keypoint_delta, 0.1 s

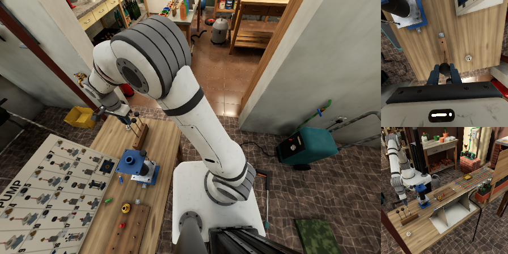R -329 541 361, 0 100 0, -96 0 29, 25. Base. Camera 788, 0 85 52, 100 0 0

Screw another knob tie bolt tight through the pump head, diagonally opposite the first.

R501454497476500509523500491 B500500500
